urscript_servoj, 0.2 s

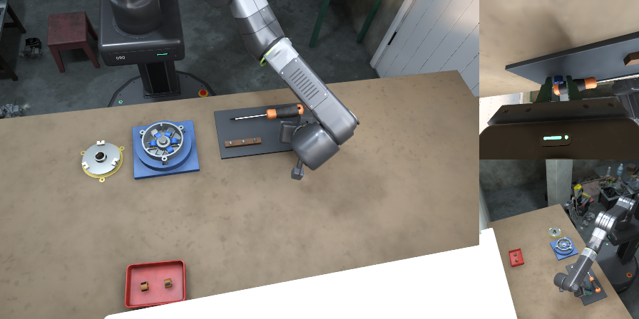R joints -34 73 34 33 104 48, 533 399 25, -68 18 -71, -26 -97 0, 28. Torso joints 420. Base. Camera 986 120 750, -46 13 -88, 18 98 6
servoj([-0.5950, 1.2795, 0.5878, 0.5824, 1.8090, 0.8370])
rq_move(191)
set_torso([0.420])
set_base([0.000, 0.000, 0.0000])

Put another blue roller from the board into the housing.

servoj([-0.5950, 1.2810, 0.5845, 0.5820, 1.8112, 0.8387])
rq_move(229)
set_base([0.000, 0.000, -0.0002])
